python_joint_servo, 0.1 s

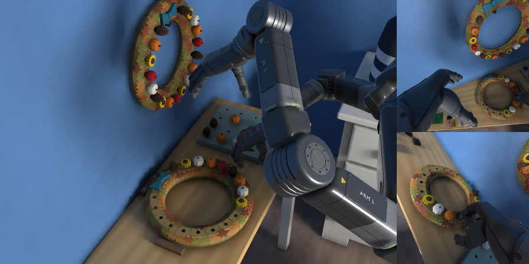R joints 61 52 -54 131 47 -85 51, 448 -168 101, 0 0 -100, 96 26 0, 38, tips 15 20 124, 24 73 125, 6 73 125, -10 40 66, -22 39 59. L joints 137 9 -79 71 88 -102 62, 500 -14 482, 0 0 -100, -100 0 0, 96, tips 15 12 123, 21 -106 124, 4 -106 125, -13 -107 122, -28 -104 102. Torso joints 194. Base. Camera 315 853 1139, 21 -72 -66, -97 -23 -5
right.servo_j([1.069, 0.911, -0.935, 2.287, 0.818, -1.485, 0.883])
right.gripper.move(0.038)
right.move_thumb(0.015, 0.020, 0.124)
right.move_index(0.024, 0.073, 0.125)
right.move_middle(0.006, 0.073, 0.125)
right.move_ring(-0.010, 0.040, 0.066)
right.move_little(-0.022, 0.039, 0.059)
left.servo_j([2.397, 0.156, -1.374, 1.234, 1.536, -1.773, 1.078])
left.gripper.move(0.096)
left.move_thumb(0.015, 0.012, 0.123)
left.move_index(0.021, -0.106, 0.124)
left.move_middle(0.004, -0.106, 0.125)
left.move_ring(-0.013, -0.107, 0.122)
left.move_little(-0.028, -0.104, 0.102)
torso.move(0.194)
base.move(0.000, 0.000, 0.000)

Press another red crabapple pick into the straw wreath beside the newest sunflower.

right.servo_j([1.013, 1.104, -0.878, 2.287, 0.912, -1.334, 0.788])
right.move_little(-0.021, 0.039, 0.059)
left.servo_j([2.399, 0.156, -1.373, 1.232, 1.536, -1.775, 1.076])
torso.move(0.193)
